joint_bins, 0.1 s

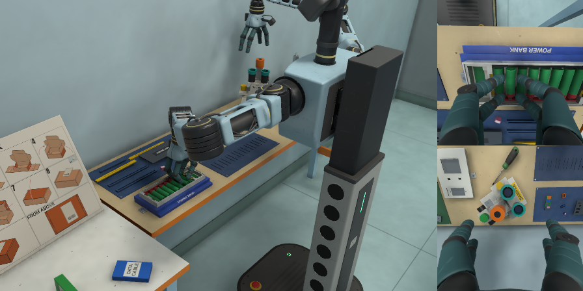R joints 123 45 -106 82 -68 101 126, 511 -256 317, 0 0 -100, 0 100 0, 112, tips 19 -66 131, 19 66 131, -19 66 131, -19 -66 131. L joints 81 93 -101 130 -103 75 130, 329 350 46, 0 0 -100, -1 100 0, 17, tips 18 18 130, 19 -16 130, -19 -17 130, -19 17 131. Torso joints 635. Base. Camera -564 1216 901, 56 -66 -51, -75 -66 3

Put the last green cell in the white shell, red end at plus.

128 128 128 128 128 128 128 255 128 128 128 128 128 128 128 128 128 128 128 128 126 125 128 129 126 127 132 45 128 128 128 128 128 128 128 127 128 128 128 128 128 128 128 128
